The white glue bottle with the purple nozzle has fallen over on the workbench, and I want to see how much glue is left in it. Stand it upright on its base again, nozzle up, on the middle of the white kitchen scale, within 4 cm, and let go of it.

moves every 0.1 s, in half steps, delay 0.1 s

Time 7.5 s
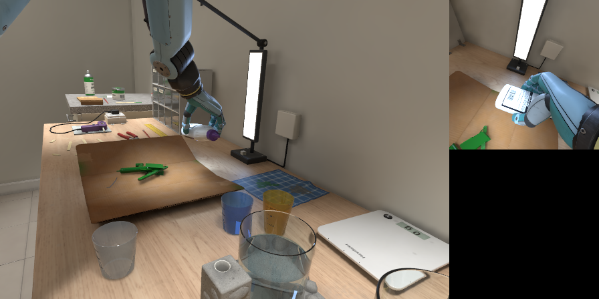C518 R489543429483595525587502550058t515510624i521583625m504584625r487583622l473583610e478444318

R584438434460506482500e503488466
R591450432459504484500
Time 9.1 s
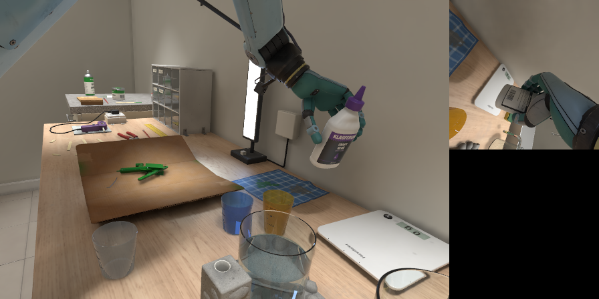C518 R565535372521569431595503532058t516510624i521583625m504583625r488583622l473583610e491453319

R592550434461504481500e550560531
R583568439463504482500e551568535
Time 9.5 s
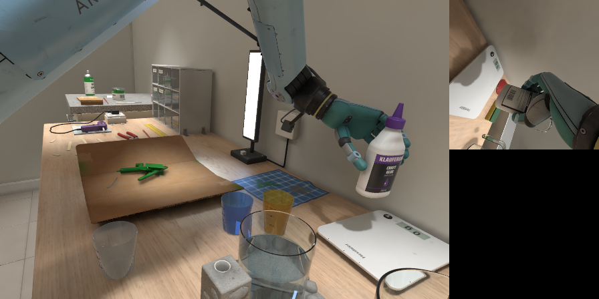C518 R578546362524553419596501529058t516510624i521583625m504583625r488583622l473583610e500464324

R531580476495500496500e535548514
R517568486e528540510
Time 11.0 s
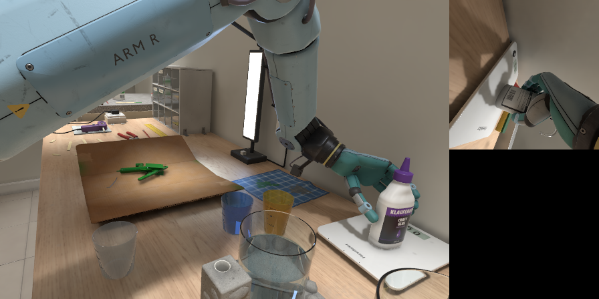C518 R583565359525551418596501529058t515510624i521583625m504583625r488583621l473583610e507475328

hold
R498500499
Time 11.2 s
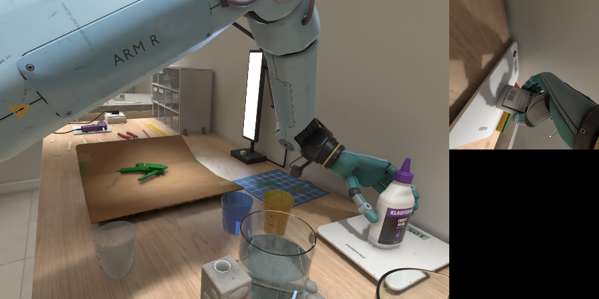C518 R583565359525551418596501529058t514510624i521582625m504583625r488583621l473583610e507475328

hold
Rt500516499i500491500m501495500r500498500
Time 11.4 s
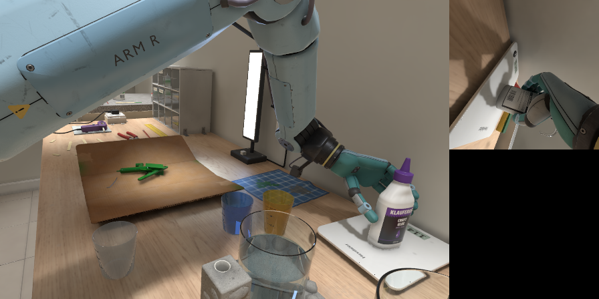C518 R583566359525551418596501529058t514509624i520582625m504583625r488583621l473583610e507475328

Rt500505500i500497500m500498500r500499500
Rt501500500i500501500m500501500r500501500
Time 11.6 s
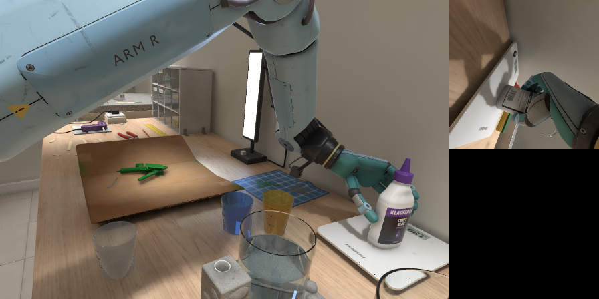C518 R583566359525551418596501529059t514509624i520582625m504583625r488583621l473583610e507476328

Rt501500500l500501500
Rt500501500i500501500m500501500r500501500l500502500
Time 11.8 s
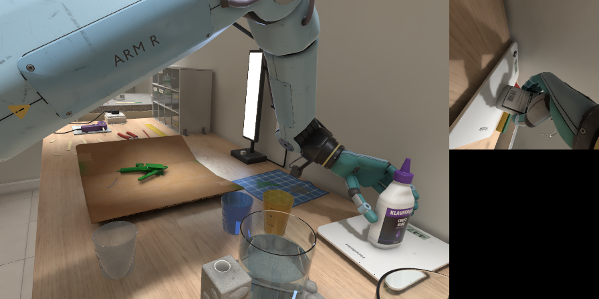C518 R583566359525551418596501529062t514507624i520583625m504584625r488584621l473583610e507476328

Rt501500500i500501500m500501500r500502500l500502500
Rt500498500i500503500m500503500r500504500l500503500
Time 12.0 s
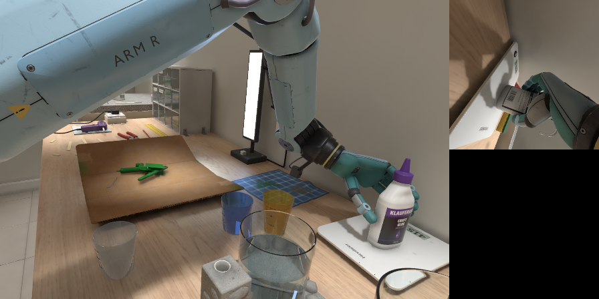C518 R583566359525551418596501529063t514507624i520584625m504585625r488584621l472585610e507476328

Rt501494500i500507500m500506500r500507500l500505500
Rt501491500i500509500m500509500r500509500l500507498
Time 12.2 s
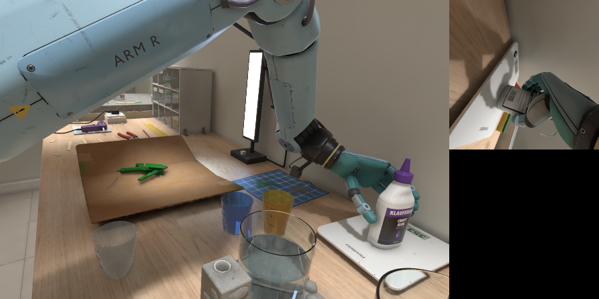C518 R583566359525551418596501529068t514505624i520587625m504588625r488588621l472588609e507476328

Rt501492500i500509500m500509500r500509500l500508498
Rl500507497
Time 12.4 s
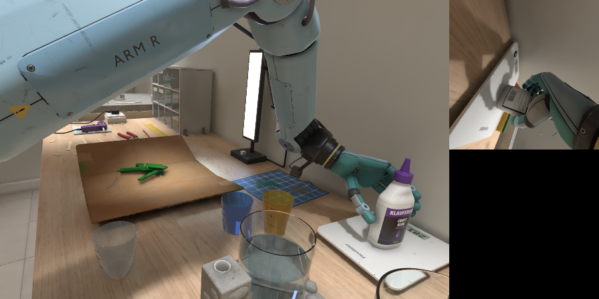C518 R583566359525551418596501529078t515500624i520592625m504592625r488593621l472591608e507476328

Rl500505498
R499496502l500502499
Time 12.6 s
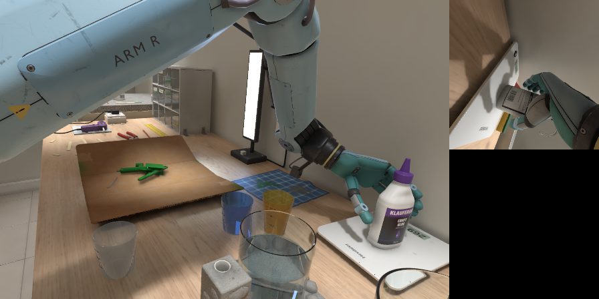C518 R583566359525551418596501529084t515497624i520596625m504596625r488597621l472596606e507476328

R493488515t500501500l500501500
R487476531
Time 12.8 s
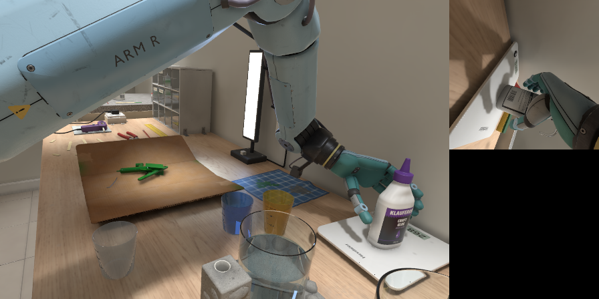C518 R583566359525551418596501529085t515497624i520596625m504596625r488597621l472597606e507476328

R477460549
R470446558
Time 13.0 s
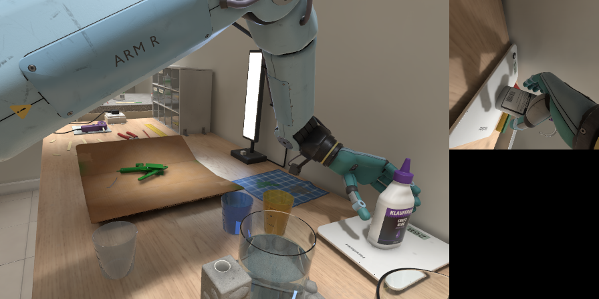C518 R582563363525551418596501529084t515498624i520596625m504596625r488597621l472597606e506475330

R458430566e472482521
R450418563e467476517
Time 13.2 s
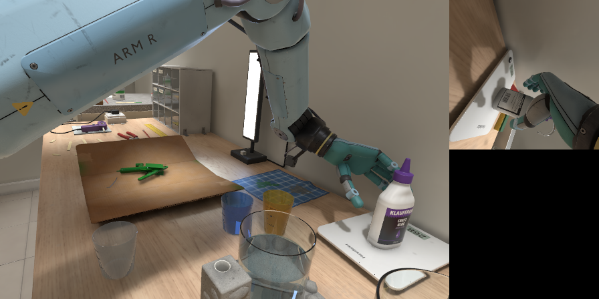C518 R579559368525551418596501529084t515498624i520596625m504596625r488597621l472597606e503474332

R447418554e466470513
R452428538e468472510
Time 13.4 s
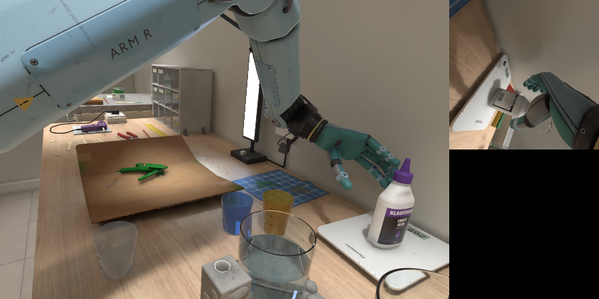C518 R574551374525551418596501529084t515498624i520596625m504596625r488597621l472597606e500471333

R468452523
hold
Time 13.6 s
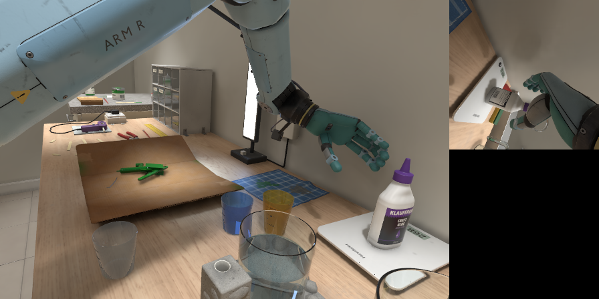C518 R570545378525551418596501529084t515498624i520596625m504596625r488597621l472597606e498469334

hold
hold
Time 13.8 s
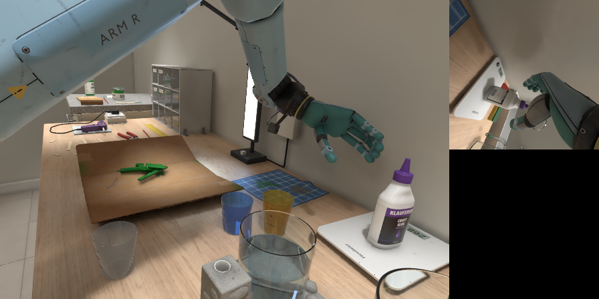C518 R570544378525551418596501529084t515498624i520596625m504596625r488597621l472597606e497468334

hold
hold
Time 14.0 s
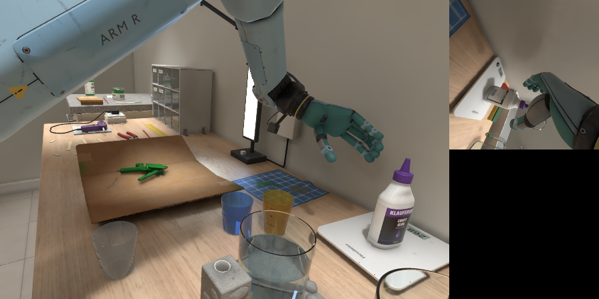C518 R569544378525551418596501529084t515498624i520596625m504596625r488597621l472597606e497468334

hold
R498498499
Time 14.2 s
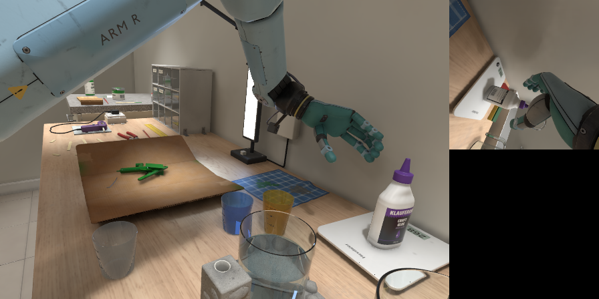C518 R569544378525551418596501529084t515498624i520596625m504596625r488597621l472597606e497468334

hold
hold
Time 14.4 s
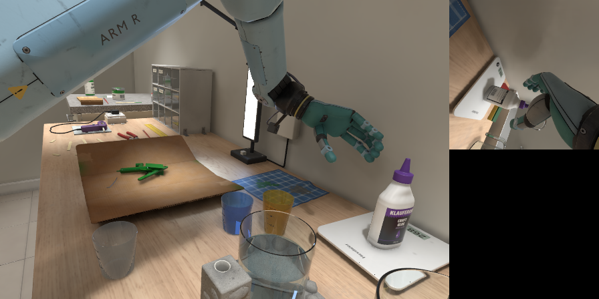C518 R569544378525551418596501529084t515498624i520596625m504596625r488597621l472597606e497468334

hold
hold
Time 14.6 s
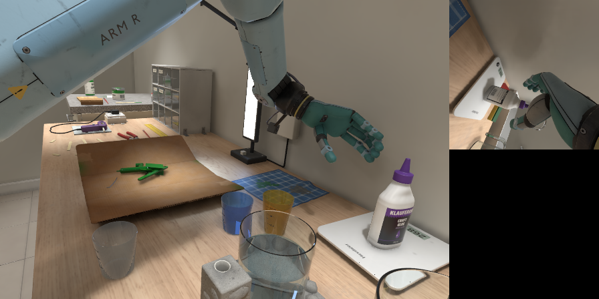C518 R569544378525551418596501529084t515498624i520596625m504596625r488597621l472597606e497468334

done
